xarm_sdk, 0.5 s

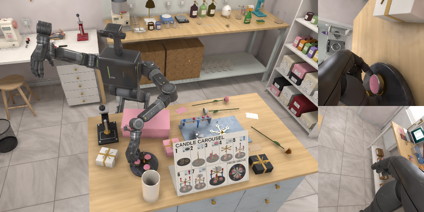R 482 -249 453, 0 0 -100, 100 0 0, 96, tips 15 -12 123, 21 106 124, 4 106 125, -13 107 122, -28 104 102. L 678 309 35, 21 45 -87, -91 42 -1, 29, tips 14 -15 124, 15 -74 126, 6 -44 65, -10 -42 58, -22 -41 52. Base. Camera 1431 575 1186, -73 -14 -67, -21 98 2
right.set_servo_cartesian([481.5, -248.7, 453.5, 179.9, 0.0, 90.0])
right.set_gripper_position(850)
right.move_thumb(14.9, -12.0, 123.1)
right.move_index(21.1, 105.6, 124.2)
right.move_middle(3.9, 106.3, 125.3)
right.move_ring(-12.5, 106.7, 121.6)
right.move_little(-28.2, 104.3, 102.2)
left.set_servo_cartesian([678.3, 309.2, 34.8, -179.7, 29.5, -114.5])
left.set_gripper_position(257)
left.move_thumb(13.6, -14.9, 124.2)
left.move_index(14.7, -73.6, 125.7)
left.move_middle(6.2, -44.1, 64.7)
left.move_ring(-10.3, -41.8, 57.9)
left.move_little(-21.7, -40.9, 52.3)
base.move(0.0, 0.0, 0.0)

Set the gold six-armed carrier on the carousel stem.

right.set_servo_cartesian([481.1, -248.7, 453.8, 179.9, 0.0, 90.0])
left.set_servo_cartesian([678.6, 309.0, 58.5, -179.5, 29.6, -114.4])
left.set_gripper_position(346)
left.move_thumb(14.3, -9.4, 124.3)
left.move_index(14.8, -84.1, 125.6)
left.move_middle(6.2, -43.6, 73.3)
left.move_ring(-10.2, -40.3, 64.8)
left.move_little(-21.9, -40.0, 57.2)
